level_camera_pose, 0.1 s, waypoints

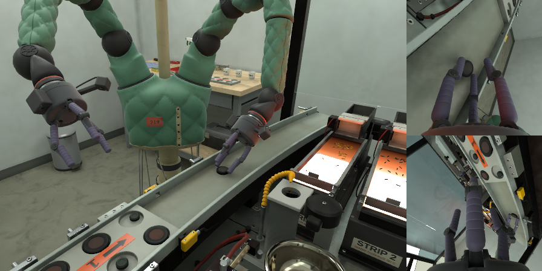R -215 234 457, 62 58 -54, -43 82 38, 75. L 57 371 641, -60 60 -53, -45 -80 -39, 42. Camera 369, 0 41 91, 100 -1 0
R446559364562558446457582538075 L514593410440560447455420461042

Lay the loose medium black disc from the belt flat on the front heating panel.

R446559364562557447456582537075 L519580410440560447455420461037
